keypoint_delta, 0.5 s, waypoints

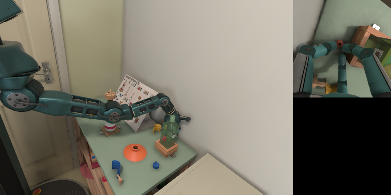R 212 551 648, 14 95 -30, -84 -5 -54, 19, tips 0 -22 153, 8 4 152, -19 11 153. Base. Camera 587, 5 43 90, 99 -11 0

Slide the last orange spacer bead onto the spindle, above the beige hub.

R513515488500501500491499498t500500500i500500500m500500500 B500500500
